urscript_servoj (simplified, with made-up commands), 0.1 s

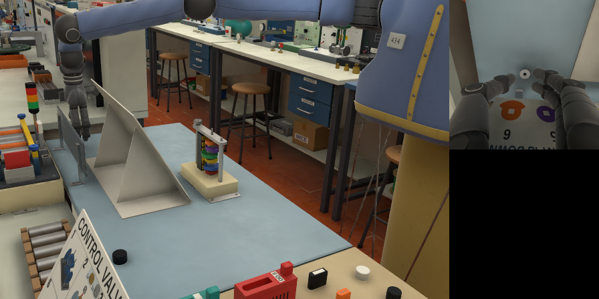R joints 92 41 -114 39 -76 18 0, 934 -674 51, -1 0 -100, 0 100 0, 31, tips 0 -28 176, 15 26 178, -15 26 178. Torso joints 691. Base. Camera 1208 801 567, -47 -80 -37, -87 49 3
servoj([1.6050, 0.7134, -1.9888, 0.6889, -1.3346, 0.3128, 0.0068])
rq_move(203)
set_thumb([0.000, -0.028, 0.176])
set_index([0.015, 0.026, 0.178])
set_middle([-0.015, 0.026, 0.178])
set_torso([0.691])
set_base([0.000, 0.000, 0.0000])

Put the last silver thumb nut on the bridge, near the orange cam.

servoj([1.6001, 0.7138, -1.9867, 0.6911, -1.3308, 0.3110, 0.0093])
rq_move(201)
set_middle([-0.015, 0.027, 0.178])
set_base([0.000, 0.000, -0.0001])
